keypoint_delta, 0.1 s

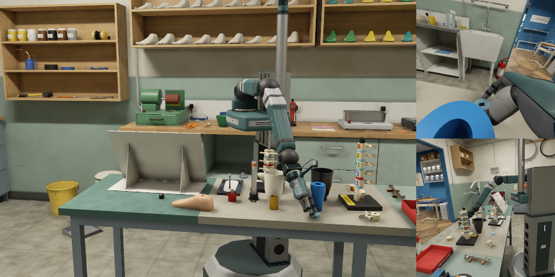R 384 527 1359, 48 85 -20, -39 0 -92, 16, tips 15 24 124, 15 67 125, 6 44 68. Base. Camera 546, 0 18 98, 100 0 0

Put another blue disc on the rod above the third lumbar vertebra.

R486469508494501484504501511t500503499i500497499m500500499 B500500500
